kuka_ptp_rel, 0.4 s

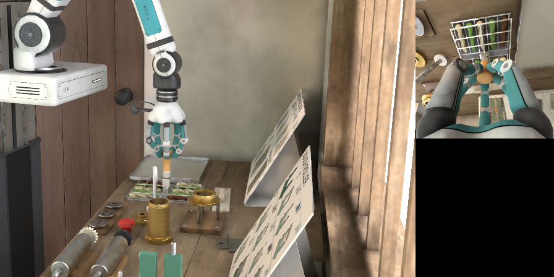R joints -6 27 133 0 20 -32, 427 43 941, 0 0 -100, 79 62 0, 25, tips 0 -20 146, 19 -6 147, 13 17 145, -12 17 147, -19 -6 146. Torso joints 794. Base. Camera 1071 -1640 1423, -29 93 -24, 95 30 2

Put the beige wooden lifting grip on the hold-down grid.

PTP_REL {A1 -0.27, A2 0.08, A3 -0.11, A4 -1.05, A5 0.19, A6 31.97}
GRIP(10.3)
